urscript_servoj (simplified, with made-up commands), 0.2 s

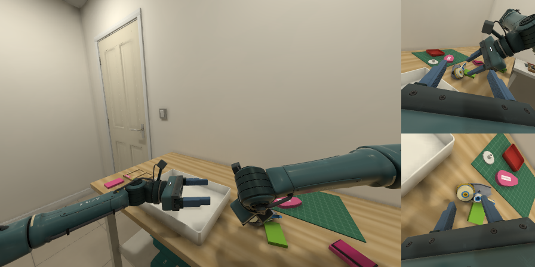R joints 123 42 -114 127 -108 92 64, 453 -219 79, 54 -36 -76, 14 -85 50, 53. L joints 81 30 -86 86 -6 40 -91, 490 -74 135, -10 -99 1, -99 10 1, 85. Torso joints 266. Base. Camera 122 -12 389, 97 -13 -19, -13 -99 0
right: servoj([2.1497, 0.7389, -1.9938, 2.2136, -1.8840, 1.6016, 1.1138])
right: rq_move(132)
left: servoj([1.4162, 0.5306, -1.4969, 1.5032, -0.1024, 0.7032, -1.5956])
left: rq_move(58)
set_torso([0.266])
set_base([0.000, 0.000, 0.0000])

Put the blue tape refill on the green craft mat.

right: servoj([2.1223, 0.7276, -2.0061, 2.2023, -1.9106, 1.5907, 1.1337])
set_base([0.000, 0.000, -0.0001])
